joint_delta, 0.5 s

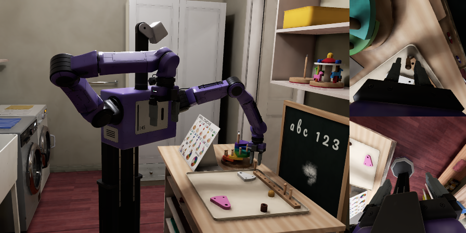R joints 151 47 61 114 -10 -114 95, 386 -175 1259, 0 0 -100, 0 -100 0, 94. L joints 120 42 -44 80 47 -45 -153, 294 679 870, 0 0 -100, 99 16 0, 36. Torso joints 830. Base. Camera 1171 -948 1505, -67 71 -21, 72 69 3

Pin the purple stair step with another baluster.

L469518530480495516498500 B500500500
